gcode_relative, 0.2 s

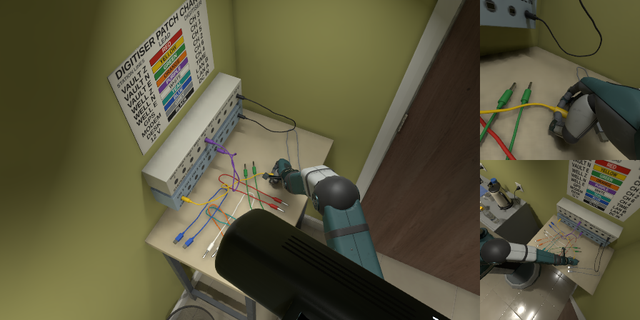R 573 457 848, -7 43 -90, 99 15 0, 2, tips 18 34 106, 19 56 109, 7 45 64. Base. Camera -107 192 2004, 49 29 -82, 46 -89 -4

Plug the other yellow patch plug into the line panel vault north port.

G91 G1 X-0.2 Y-1.5 Z-0.3 A-6.2 B-1.2 C6.5 S0.0
